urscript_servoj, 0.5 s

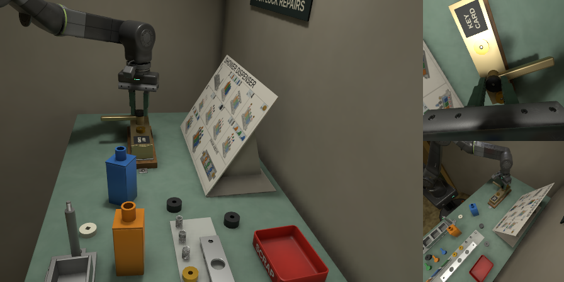R joints -39 49 53 0 78 144, 594 346 111, -1 0 -100, -96 26 1, 27. Torso joints 409. Camera 551 -613 498, 25 86 -45, 97 -24 8
servoj([-0.6763, 0.8541, 0.9284, 0.0014, 1.3654, 2.5149])
rq_move(193)
set_torso([0.409])

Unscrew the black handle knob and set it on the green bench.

servoj([-0.6781, 0.8515, 0.9293, 0.0029, 1.3657, 1.4650])
rq_move(254)
